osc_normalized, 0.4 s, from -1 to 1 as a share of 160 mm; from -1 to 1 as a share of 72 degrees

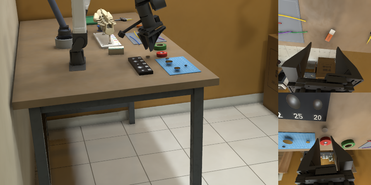R 370 -297 48, 32 15 -94, -41 91 0, 36. L 396 295 117, 2 1 -100, -3 100 1, 75. Camera 125 -2072 548, 10 92 -37, 99 -12 -3

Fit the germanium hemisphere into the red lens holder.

[-0.013, -0.015, 0.030, -0.202, 0.277, 0.327, 0.05, 0.000, 0.000, 0.000, 0.000, 0.000, 0.000, -1.00]
